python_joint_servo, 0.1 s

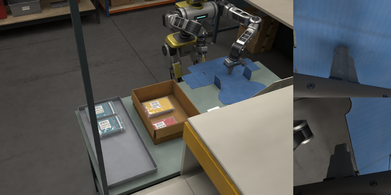R joints 105 2 -122 137 69 -78 51, 252 -59 -3, 34 -14 -93, 94 -3 35, 0. L joints 89 16 -99 80 95 -83 62, 465 41 16, -8 0 -100, -2 -100 0, 0. Torso joints 326. Base. Camera 1684 -1149 1200, -68 31 -66, 42 91 0
right.servo_j([1.840, 0.026, -2.125, 2.400, 1.203, -1.357, 0.897])
right.gripper.move(0.000)
left.servo_j([1.551, 0.285, -1.732, 1.404, 1.653, -1.442, 1.085])
left.gripper.move(0.000)
torso.move(0.326)
base.move(0.000, 0.000, 0.000)

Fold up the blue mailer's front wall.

right.servo_j([1.851, 0.048, -2.130, 2.400, 1.199, -1.345, 0.867])
left.servo_j([1.539, 0.282, -1.737, 1.395, 1.650, -1.433, 1.077])
